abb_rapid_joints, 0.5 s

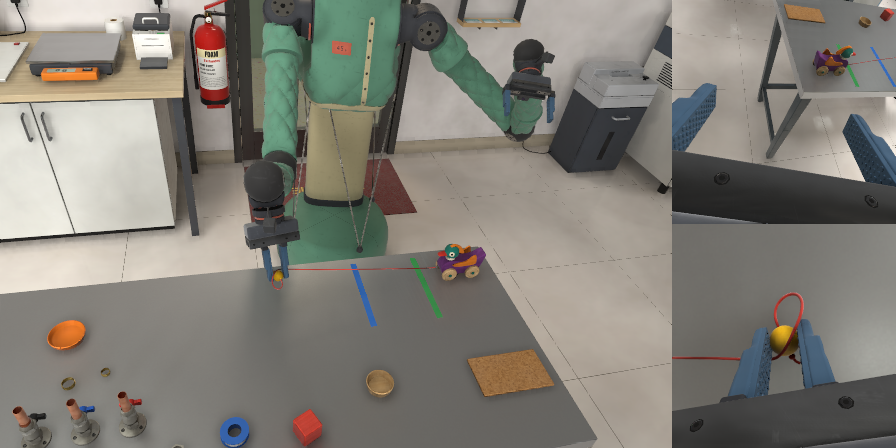R joints 51 -1 2 76 8 -100 163, 1036 -205 89, 44 16 -89, 33 -94 0, 23. L joints 2 50 30 143 -123 83 23, 576 462 274, 87 -14 -47, -13 -99 5, 110. Torso joints 580. Camera 1817 -163 899, -76 7 -64, 3 100 7
T_ROB_R: MoveAbsJ [50.7,-1.2,1.6,75.5,7.6,-99.6,163.2], vmax, fine, tool0;
T_ROB_R: g_MoveTo 23.0;
T_ROB_L: MoveAbsJ [2.4,49.7,30.1,143.1,-122.7,82.8,22.7], vmax, fine, tool0;
T_ROB_L: g_MoveTo 110.0;
Set_torso [579.6];

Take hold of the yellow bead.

T_ROB_R: MoveAbsJ [50.7,-5.2,11.4,77.0,-4.2,-99.9,161.0], vmax, fine, tool0;
T_ROB_R: g_MoveTo 0.0;
T_ROB_L: MoveAbsJ [2.5,49.7,30.1,143.1,-122.7,82.8,22.7], vmax, fine, tool0;
